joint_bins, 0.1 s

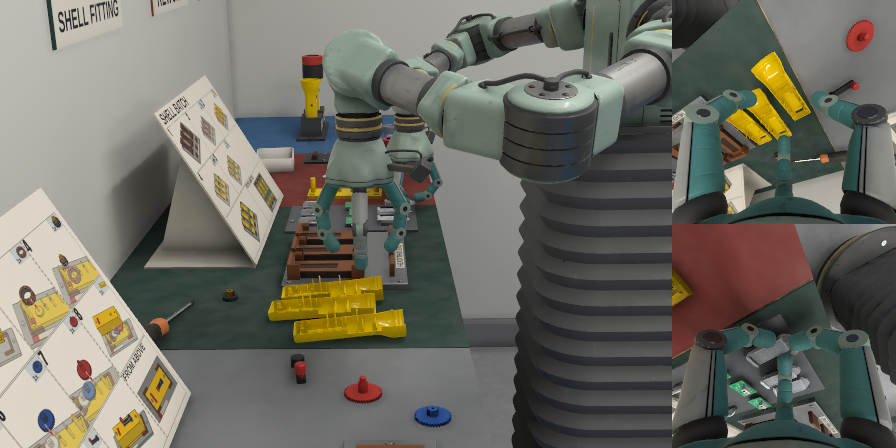R joints 70 60 -90 120 -137 97 91, 395 -290 18, 0 0 -100, -52 85 0, 19, tips 0 -19 133, 13 7 130, -16 10 133. L joints 75 53 -70 105 -141 124 97, 480 299 133, 0 0 -100, 0 100 0, 70, tips 0 43 147, 37 -21 146, -37 -21 146. Torso joints 359. Base. Camera 457 1388 519, 5 -95 -31, -100 -4 -3

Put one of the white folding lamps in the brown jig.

130 120 131 126 130 132 133 7 128 128 128 128 128 128 128 128 128 128 128 128 128 128 128 128 125 128 128 128 128 128 128 128 128 128 128 128 128 128
